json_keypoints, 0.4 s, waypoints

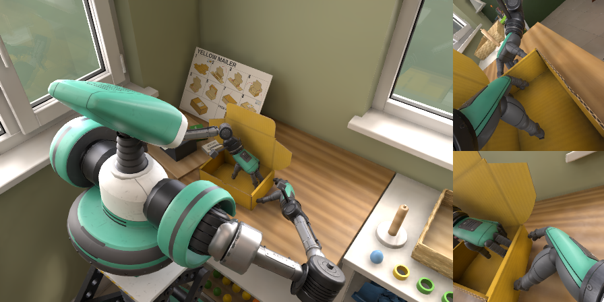R 493 -121 839, 2 84 -54, 100 -2 0, 96, tips 13 -12 122, 24 104 125, 6 106 126, -10 40 66, -22 39 60. L 488 -27 823, -1 -1 -100, -4 100 -1, 96, tips 15 12 123, 24 -106 124, 6 -106 125, -10 -40 66, -21 -39 60. Base. Camera -333 -578 1886, 58 46 -67, 61 -79 -1
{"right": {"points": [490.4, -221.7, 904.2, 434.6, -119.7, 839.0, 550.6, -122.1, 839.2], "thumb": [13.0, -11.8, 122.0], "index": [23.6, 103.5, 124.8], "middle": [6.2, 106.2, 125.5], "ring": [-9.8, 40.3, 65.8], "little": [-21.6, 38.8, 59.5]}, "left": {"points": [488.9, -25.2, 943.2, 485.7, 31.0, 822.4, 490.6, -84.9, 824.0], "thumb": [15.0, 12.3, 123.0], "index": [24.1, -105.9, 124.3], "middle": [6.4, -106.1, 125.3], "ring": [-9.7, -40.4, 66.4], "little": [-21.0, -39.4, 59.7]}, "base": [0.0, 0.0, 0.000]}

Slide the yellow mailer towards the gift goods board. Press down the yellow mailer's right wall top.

{"right": {"points": [487.0, -232.5, 908.2, 431.9, -130.6, 844.0, 543.7, -131.3, 844.2], "thumb": [18.4, -7.4, 123.7], "index": [25.8, 91.1, 127.6], "middle": [6.4, 106.5, 124.8], "ring": [-9.8, 40.4, 65.1], "little": [-21.1, 38.8, 58.6]}, "left": {"points": [487.0, -16.2, 949.2, 484.3, 39.8, 828.3, 488.6, -76.1, 830.1], "thumb": [14.8, 11.7, 123.6], "index": [24.2, -106.1, 124.4], "middle": [4.6, -123.2, 119.4], "ring": [-9.8, -40.4, 65.7], "little": [-21.7, -39.6, 59.7]}, "base": [0.1, 0.2, 0.000]}
